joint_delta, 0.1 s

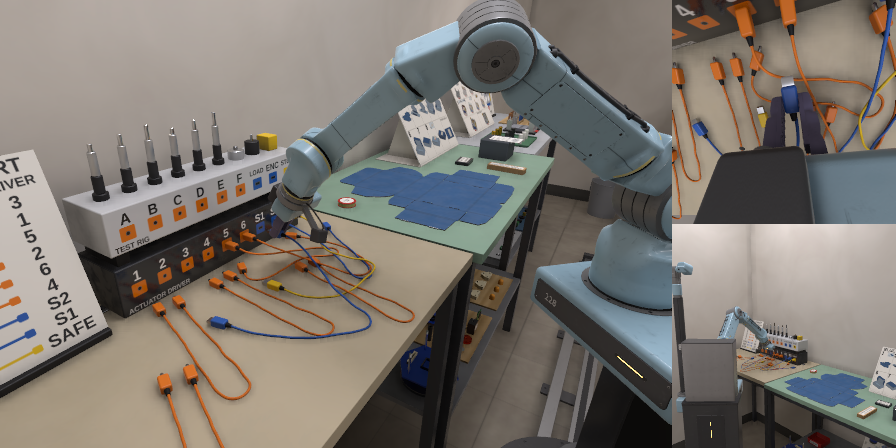R joints 2 51 -29 88 19 22 3, 673 -267 955, 35 -36 -87, -72 -69 0, 15. Torso joints 567. Base. Camera 733 525 1325, -20 -89 -41, -98 22 1

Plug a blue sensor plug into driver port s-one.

R574509541482500486458485 B500500500
